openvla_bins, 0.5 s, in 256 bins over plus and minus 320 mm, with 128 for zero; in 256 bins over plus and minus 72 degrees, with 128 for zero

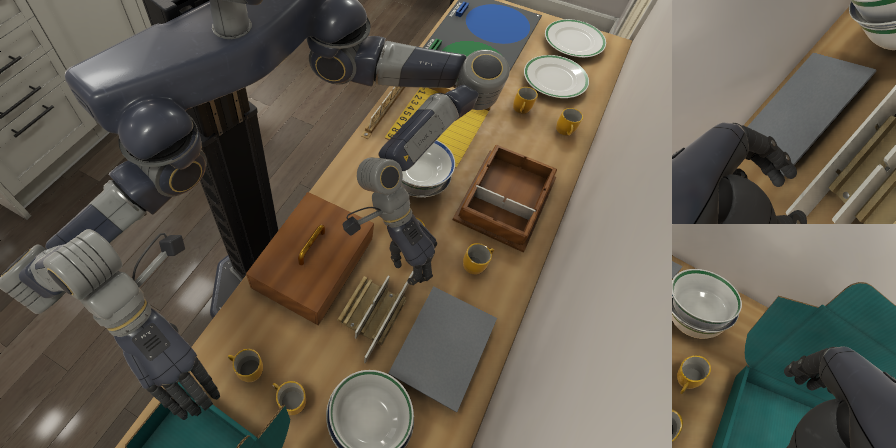R -227 221 748, 0 54 84, 70 61 -38, 96, tips 15 -12 123, 21 106 124, 4 106 125, -13 107 122, -28 104 102. L 150 99 1043, 1 55 84, -68 -61 40, 30, tips 15 -25 125, 24 -69 126, 7 -70 126, -10 -40 66, -22 -39 60. Base. Camera 1877, 0 -54 -84

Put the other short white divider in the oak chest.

128 128 128 128 128 128 255 128 128 128 128 128 128 128 128 128 128 128 128 128 128 128 106 143 124 128 114 107 79 128 128 128 128 128 128 128 128 128 128 128 128 128 128 128 128 128 128
